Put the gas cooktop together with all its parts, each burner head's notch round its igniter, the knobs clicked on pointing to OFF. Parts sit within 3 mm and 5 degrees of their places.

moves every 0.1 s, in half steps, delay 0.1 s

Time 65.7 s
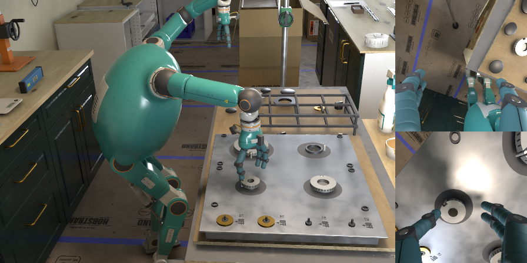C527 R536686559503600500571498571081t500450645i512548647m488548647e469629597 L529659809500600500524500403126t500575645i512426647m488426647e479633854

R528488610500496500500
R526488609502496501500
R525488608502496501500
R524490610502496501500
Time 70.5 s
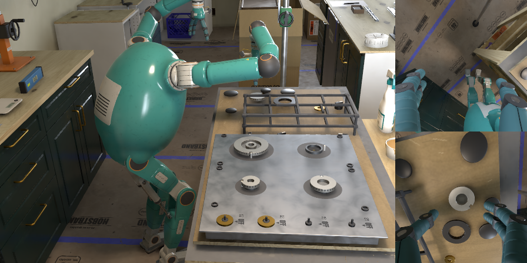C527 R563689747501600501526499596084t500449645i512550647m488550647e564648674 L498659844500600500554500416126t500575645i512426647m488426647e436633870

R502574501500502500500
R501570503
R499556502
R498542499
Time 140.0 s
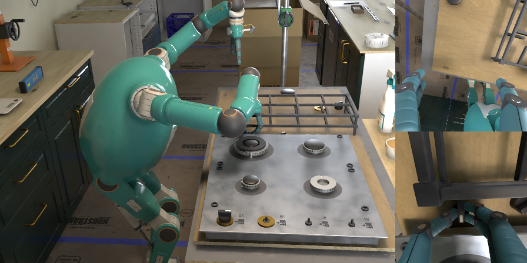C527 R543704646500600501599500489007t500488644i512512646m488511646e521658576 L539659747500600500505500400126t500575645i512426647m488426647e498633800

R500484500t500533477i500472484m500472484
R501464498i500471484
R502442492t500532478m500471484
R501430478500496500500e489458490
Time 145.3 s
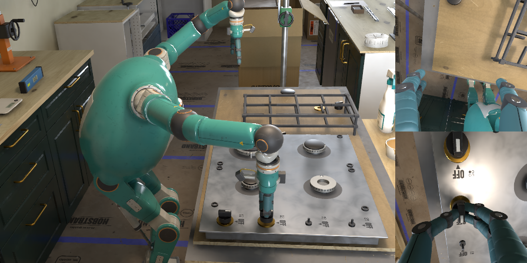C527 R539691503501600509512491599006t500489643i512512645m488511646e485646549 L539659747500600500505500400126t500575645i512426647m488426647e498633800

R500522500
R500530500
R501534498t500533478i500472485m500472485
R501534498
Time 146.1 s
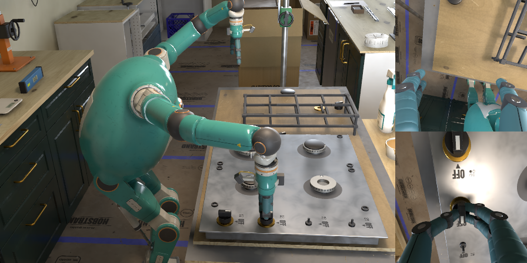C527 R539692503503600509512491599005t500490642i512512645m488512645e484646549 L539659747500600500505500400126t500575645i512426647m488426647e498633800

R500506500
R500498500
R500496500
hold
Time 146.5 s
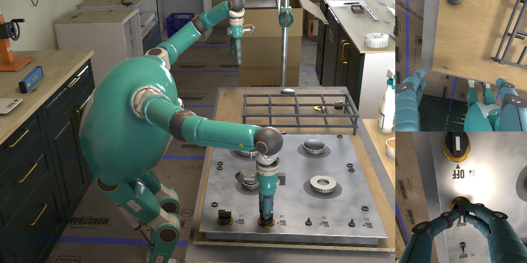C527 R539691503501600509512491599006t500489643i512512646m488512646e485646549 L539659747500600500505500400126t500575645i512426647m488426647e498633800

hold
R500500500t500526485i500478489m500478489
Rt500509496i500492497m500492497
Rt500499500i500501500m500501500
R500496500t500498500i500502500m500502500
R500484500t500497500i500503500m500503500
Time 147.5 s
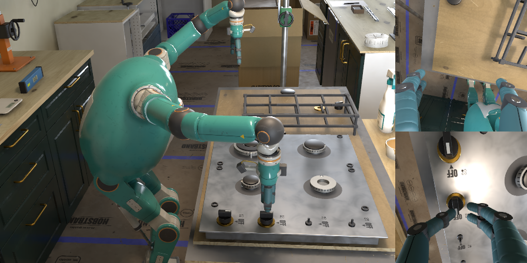C527 R542684509502600508522492597034t500474645i512526646m488525647e483642549 L539659747500600500505500400126t500575645i512426647m488426647e498633800

R539482600496548505500t500479501i500521500m500521500
R542492608496552503500
R542496608496552503500t500495500
R542500604496552503500
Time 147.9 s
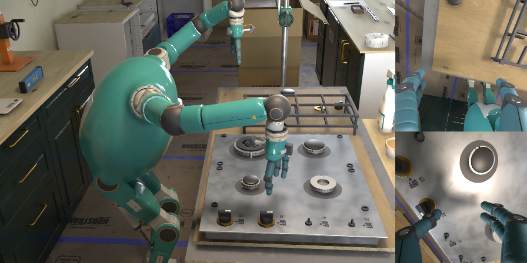C527 R551681532501600503556497583075t500454646i512546647m488545647e480640548 L539659747500600500505500400126t500575645i512426647m488426647e498633800

R540502598496550500500
R530504573497538501500
R519502549500524500500e519498507
R509502524500512500500e507496503
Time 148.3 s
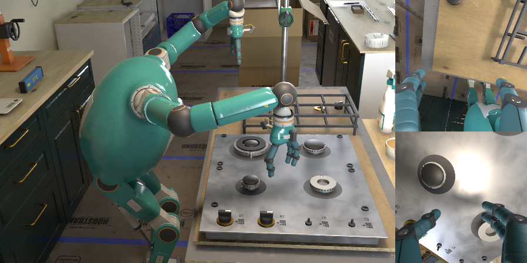C527 R557681548501600500577499564076t500453645i512546647m488546647e484642550 L539659747500600500505500400126t500575645i512426647m488426647e498633800

R503500508
hold
hold
B500500501
B500500507
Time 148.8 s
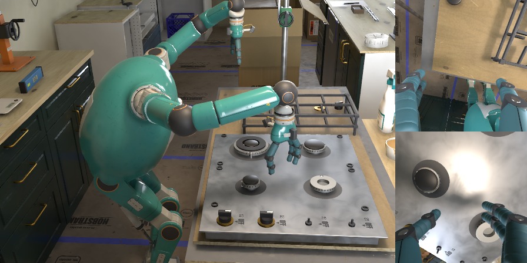C527 R558681549501600500578499562076t500453645i512546647m488546647e485642550 L539659747500600500505500400126t500575645i512426647m488426647e498633800

B500501519
B501501532
B501502545
B502502556
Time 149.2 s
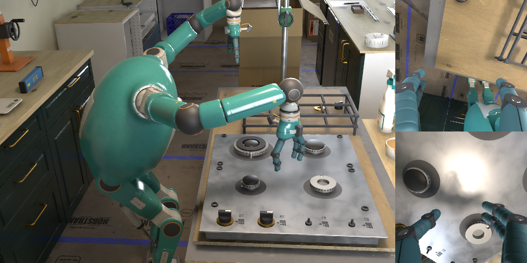C527 R567681559501600500574499568076t500453645i512546647m488546647e497642556 L534659755500600500512500401126t500575645i512426647m488426647e487633806

B502502563
B501502570
B501503573
B502503575
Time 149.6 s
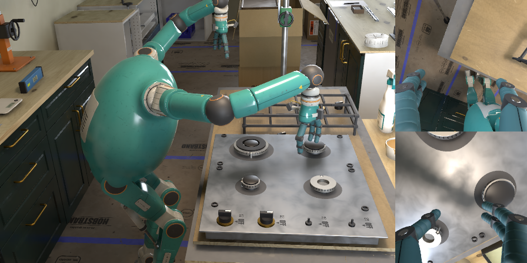C527 R589681589501600500559499581076t500453645i512546647m488546647e522642573 L518659775500600500532500405126t500575645i512426647m488426647e461633816

B502503573
B502502569
B501502563
B501502554
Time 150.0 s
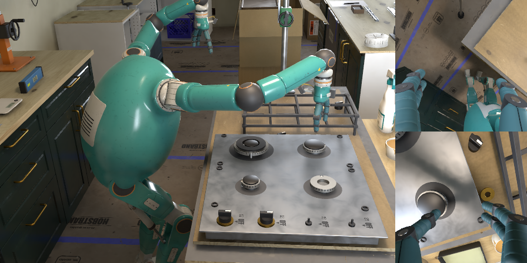C527 R606681627500600500540499592076t500453645i512546646m488546647e543642596 L497659793500600500552500414126t500575645i512426647m488426647e432633820

B501502543
B501501530
B500500518
B500500508
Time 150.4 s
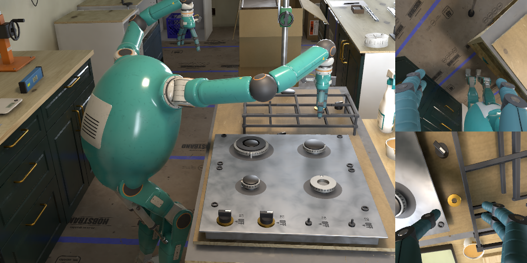C527 R611681649501600500528500596076t500453645i512546646m488546647e551642608 L483659801500600500561500421126t500575645i512426647m488426647e418633820

B500500510
B501500522
B502501536
B502501548
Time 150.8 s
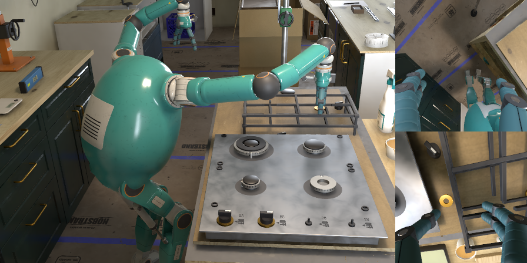C527 R613681658501600501524499597076t500453645i512546646m488546647e556642616 L477659803500600500565500424126t500575645i512426647m488426647e410633820

B502501558
B503501567
B503501572
B503501574
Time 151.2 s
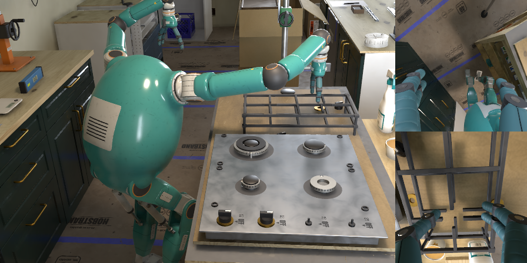C527 R615681693500600501505499600076t500453645i512546646m488546647e567642643 L455659810500600500578500438126t500575645i512426647m488426647e385633814

B503501574
B503501572
B503501567
B502501559
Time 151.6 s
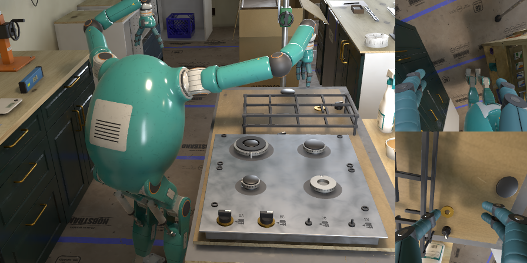C527 R609681734500600501483499599076t500453645i512546646m488546647e574642674 L427659814500600500590500456126t500575645i512426647m488426647e358633802

B502501550
B502501539
B501500526
B500500513
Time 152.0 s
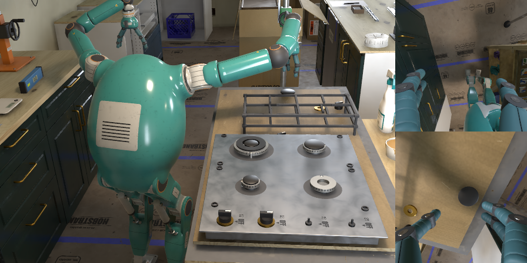C527 R601681759500600501469499595076t500453645i512546646m488546647e574642693 L410659812500600500595500470126t500575645i512426647m488426647e345633792

hold
hold
hold
hold
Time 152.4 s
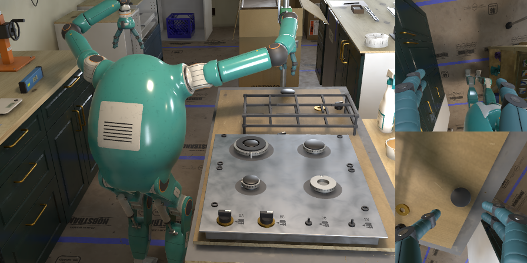C527 R600681761500600501468499595076t500453645i512546646m488546647e574642693 L408659812500600500596500471126t500575645i512426647m488426647e344633792

hold
R500518500
R500536500
R503554499
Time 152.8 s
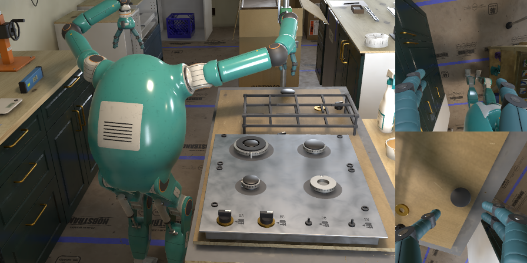C527 R600684762500600501468499595076t500453645i512546646m488546647e575642692 L408659812500600500596500471126t500575645i512426647m488426647e344633792

R503564499
R503570499
R503568499
R501562498
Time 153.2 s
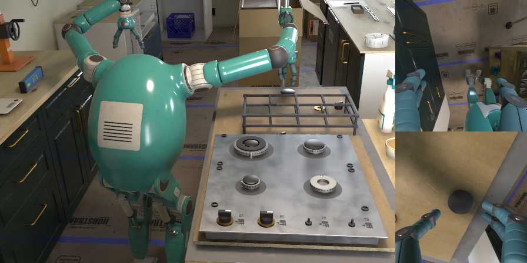C527 R601698761500600501468500595076t500453645i512546646m488546647e575644691 L408659812500600500596500471126t500575645i512426647m488426647e344633792

R501552498
R500536500
R499522502
hold
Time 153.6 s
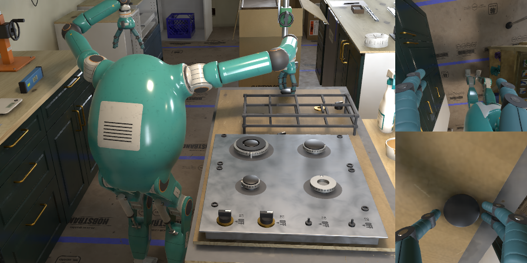C527 R601708762500600501468499595076t500453645i512546646m488546647e575646691 L408659812500600500596500471126t500575645i512426647m488426647e344633792

R500506500498500499500m500501500
hold
hold
Rt500505500i500495500m500495500
hold
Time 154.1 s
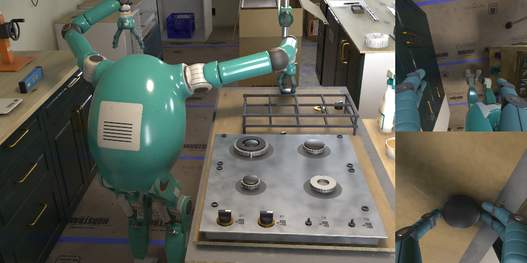C527 R601708762500600501468499595075t500454645i512546646m488545646e575646691 L408659812500600500596500471126t500575645i512426647m488426647e344633792

Rt500505500i500494500m500494500
Rt500505500
Rt500499500i500495500m500495500
Rt500499500i500494500m500495500
Rm500495500
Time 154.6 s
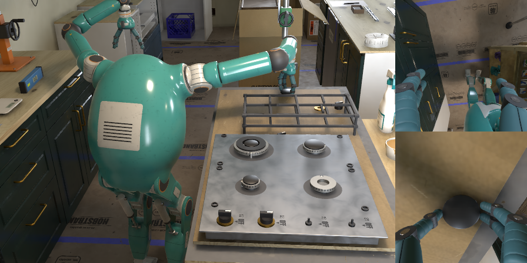C527 R601708762500600501468499595067t500457645i512541646m488541646e575646691 L408659812500600500596500471126t500575645i512426647m488426647e344633792

hold
Ri500495501m500495501
Ri500495501
Rm500495500
Ri500495500m500499500
hold
Rm500501500
Rt500503500i500498500m500498500
R502506496t500509499i500494499m500493499
Rt500515499i500489499m500488499
Rt500516498i500487498m500486498
R502498496t500516498i500486498m500485498
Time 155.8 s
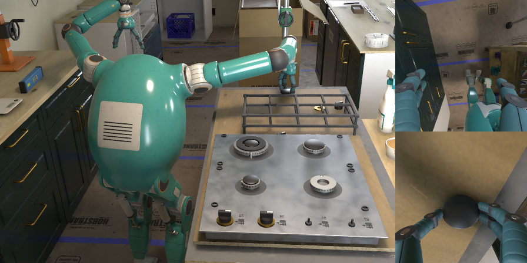C527 R601708762500600501468499595063t500459645i512538646m488539646e575646691 L408659812500600500596500471126t500575645i512426647m488426647e344633792

R501486498m500484498
R508464493498504499500
R518444480500512500500m500485498
R531434466500520500500
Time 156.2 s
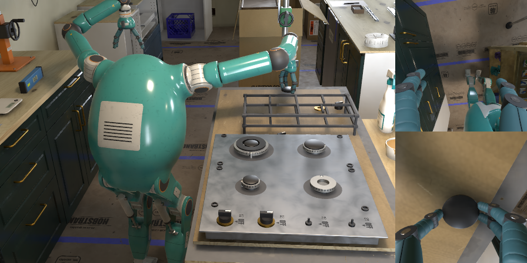C527 R603701760500600500472500596062t500459645i512537646m488538646e575644690 L408659812500600500596500471126t500575645i512426647m488426647e344633792

R543426456500528500500
R547428451500532500500
R546434449500532500500
R540446457498526499500
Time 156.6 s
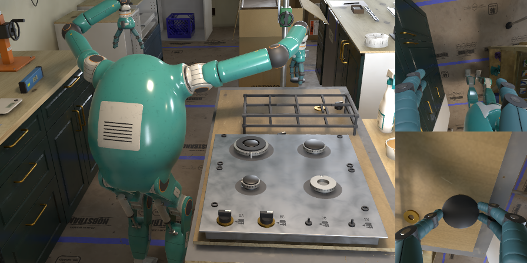C527 R612686749500600501494499600062t500459645i512537646m488538646e574640686 L408659812500600500596500471126t500575645i512426647m488426647e344633792

R528462469498520499500
R517480483500512500500
R506490492
hold
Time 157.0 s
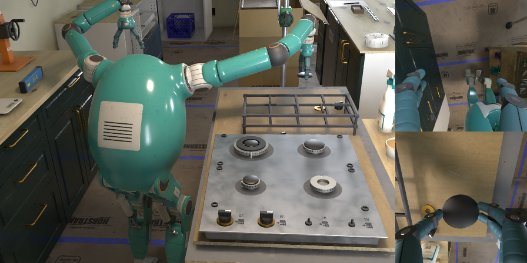C527 R616681745500600501504499600062t500459645i512537646m488538646e573639685 L408659812500600500596500471126t500575645i512426647m488426647e344633792

hold
hold
B499500496
B495499485
B489497469
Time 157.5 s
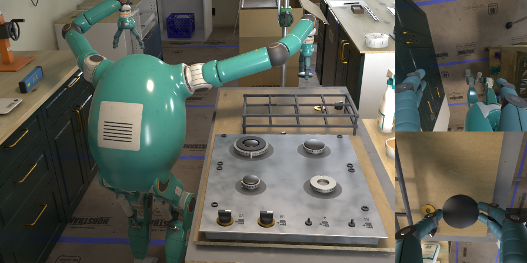C527 R617681743500600500505500600062t500459645i512537646m488538646e573639682 L409659812500600500595500470126t500575645i512426647m488426647e346633793

R502498496 B483496454
B478495443
B475495435
B475495431
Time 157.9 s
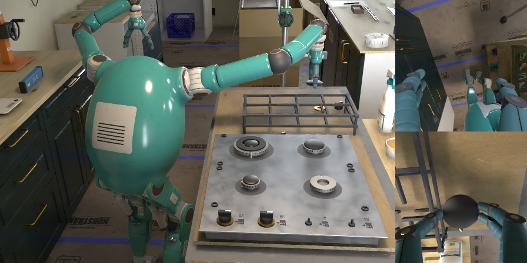C527 R622681707500600500519500598062t500459645i512537646m488538646e570639650 L427659806500600500590500456126t500575645i512426647m488426647e363633796

B475495431
B477495436
B480496445
B485497458
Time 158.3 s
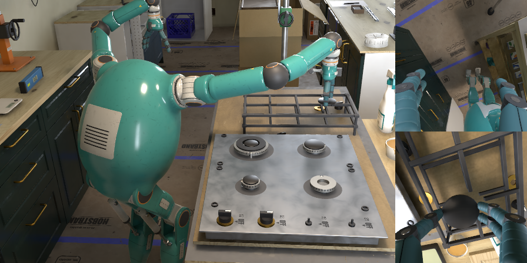C527 R621681657500600501539499592062t500459645i512537646m488538646e558639614 L449658794500600500579500439126t500575645i512426647m488426647e385633798

B490498472
B495499487
B497498491
B496494481
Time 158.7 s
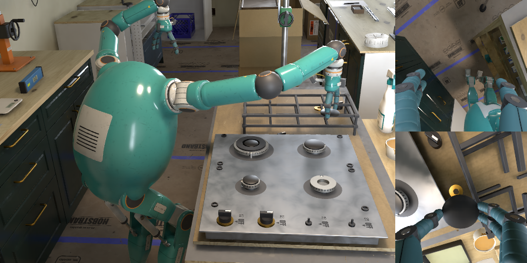C527 R618681640500600501545499589062t500459645i512537646m488538646e553639603 L457659789500600500575500433126t500575645i512426647m488426647e391633797

B492489464
B487485448
B484483438
B482482432
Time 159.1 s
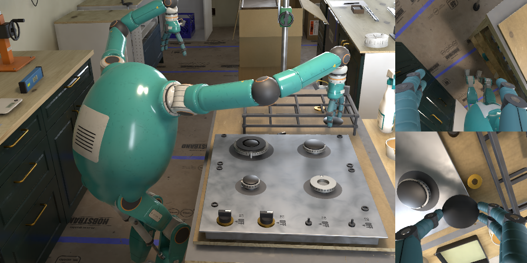C527 R614681611500600500556500583062t500459645i512537646m488538646e544639578 L473659778500600500566500425126t500575645i512426647m488426647e411633793

B482481431
B483482433
B485484441
B488486451
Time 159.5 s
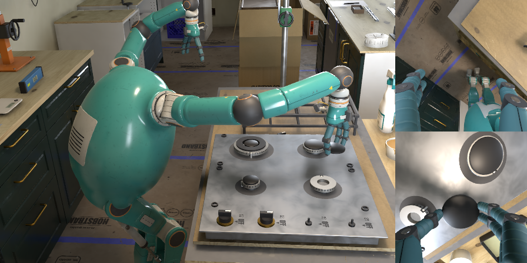C527 R600681562501600500572499570062t500459645i512537646m488538646e525639546 L495659755500600500549500413126t500575645i512426647m488426647e437633783

B491490464
B495495480
hold
hold
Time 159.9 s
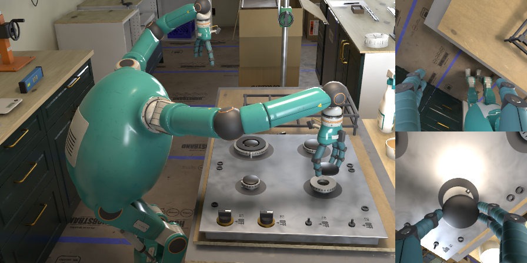C527 R589681542501600501578499563062t500459645i512537646m488538646e516639536 L503658743500600500541500409126t500575645i512426647m488426647e446633778

hold
hold
hold
hold
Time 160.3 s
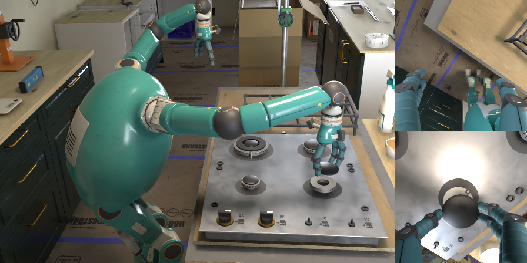C527 R590681543501600500578499563062t500459645i512537646m488538646e517639536 L503659744500600500541500409126t500575645i512426647m488426647e446633779

hold
R496514500
R491532500
R491538500
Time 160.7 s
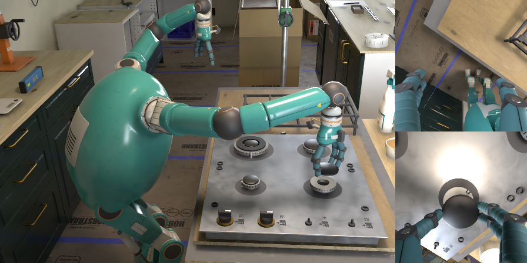C527 R589683543501600500578499563062t500459645i512537646m488538646e515638535 L503659744500600500541500409126t500575645i512426647m488426647e446633779

R493538501
R496528500
R498520499
hold
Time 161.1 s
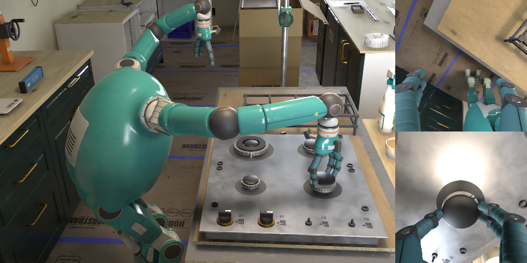C527 R588691543500600500578500563062t500459645i512537646m488538646e514638534 L503659744500600500541500409126t500575645i512426647m488426647e446633779

R500502500
hold
hold
R500494500
R500488500
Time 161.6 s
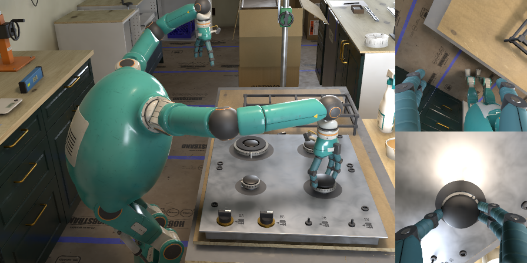C527 R588691543501600500578499563062t500459645i512537646m488538646e514638534 L503659744500600500541500409126t500575645i512426647m488426647e446633779

R499488502
R499494502
R500498500
hold
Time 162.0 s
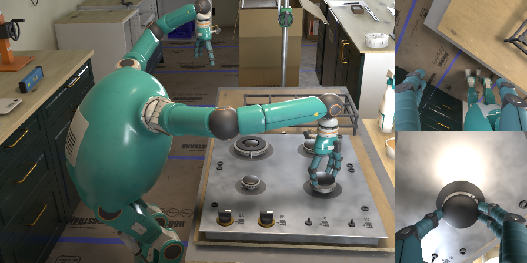C527 R588690543501600500578499563062t500459645i512537646m488538646e514638534 L503659744500600500541500409126t500575645i512426647m488426647e446633779

R500498500502500501500
R502498496505500503500
R503500493510500502500
R503502493514500502500
R503506493513500501500
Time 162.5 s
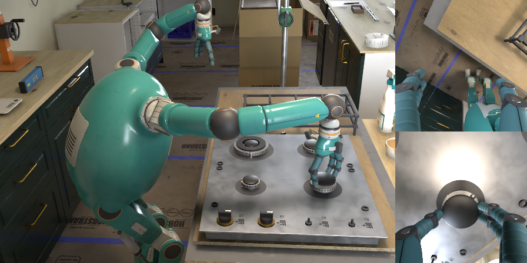C527 R589690542499600506578497563062t500459645i512537646m488538646e515639535 L503659744500600500541500409126t500575645i512426647m488426647e446633779

R502510496508500502500
R501512498
hold
hold
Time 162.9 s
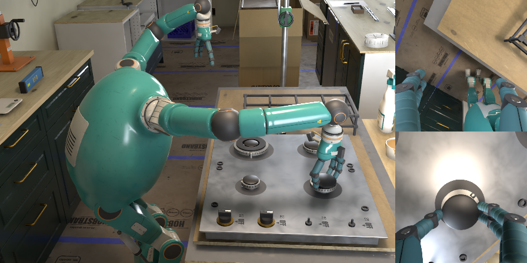C527 R589691542498599511578494563062t500459645i512537646m488538646e516639535 L503659744500600500541500409126t500575645i512426647m488426647e446633779

hold
R500500500
R500492500
R500488500
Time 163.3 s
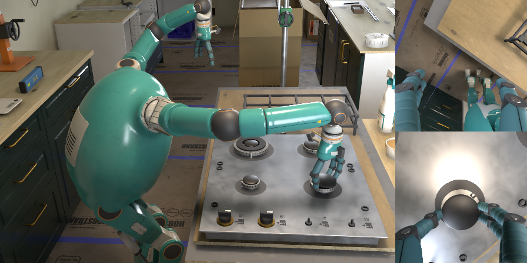C527 R589691542498599511578495563062t500459645i512537646m488538646e516639535 L503659744500600500541500409126t500575645i512426647m488426647e446633779

R500486500
R500488500
hold
hold
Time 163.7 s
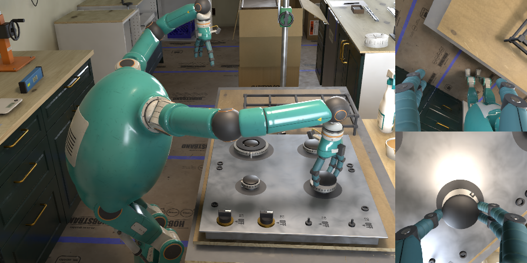C527 R589689542498599511578495563062t500459645i512537646m488538646e516639535 L503659744500600500541500409126t500575645i512426647m488426647e446633779

hold
R497502505493500497500
R495504511488500497500
R494510508490500498500
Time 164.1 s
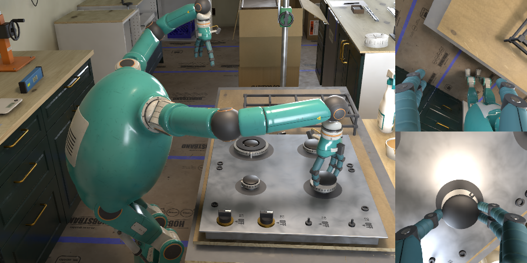C527 R589689543499600506578497563062t500459645i512537646m488538646e515638534 L503659744500600500541500409126t500575645i512426647m488426647e446633779

R496514503
R498510499
R500502500
hold
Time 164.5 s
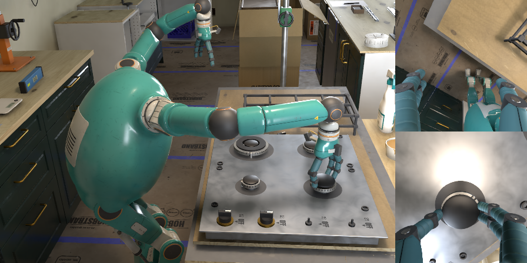C527 R588691543500600504578497563062t500459645i512537646m488538646e514638534 L503659744500600500541500409126t500575645i512426647m488426647e446633779

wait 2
Rt500513498i500491499m500489499
Rt500504500i500497500m500496500
R500498500t500499500i500501500m500501500
R500494500t500498500i500502500m500502500
R500486500t500497500i500503500m500503500
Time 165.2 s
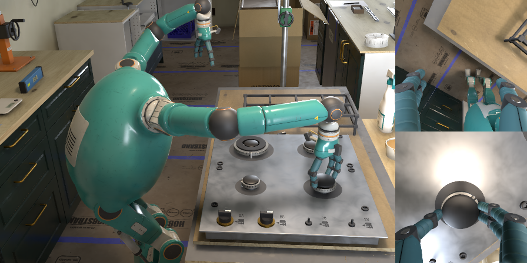C527 R588691543500600504578497563065t500457646i512538646m488539647e514638534 L503659744500600500541500409126t500575645i512426647m488426647e446633779

R499476502t500495500i500507500m500506500
R499464511t500496500i500507500m500507500
R502458519m500505500
R502468523i500503500
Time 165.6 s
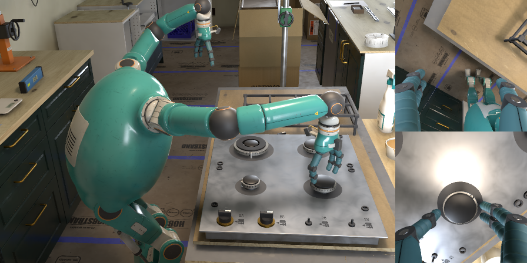C527 R588685544500600505578497563075t500453646i512544646m488545647e515638535 L503659744500600500541500409126t500575645i512426647m488426647e446633779

R501480521
R500490513
R500498504
hold
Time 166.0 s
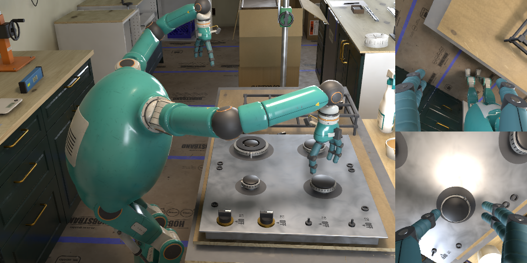C527 R588681548500600504578497563077t500452646i512546646m488546647e516638535 L503659744500600500541500409126t500575645i512426647m488426647e446633779

hold
R501498521t500505500i500496500m500496500
R503496546t500512500i500488500m500488500
R505492575t500512500i500488500m500488500
